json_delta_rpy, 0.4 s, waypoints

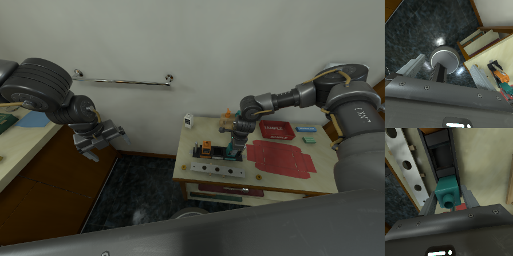R 446 -278 910, 0 0 -100, 97 -23 0, 56. L 401 260 1103, 0 0 -100, 47 -88 0, 110. Camera 125 -10 1538, 61 -8 -79, -13 -99 0

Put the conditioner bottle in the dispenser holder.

{"right": {"position": {"x": 26.6, "y": 21.1, "z": 64.1}, "rotation": {"roll": 2.3, "pitch": -0.3, "yaw": -1.7}, "grip": 0.71}, "left": {"position": {"x": -0.3, "y": 0.2, "z": 0.1}}}
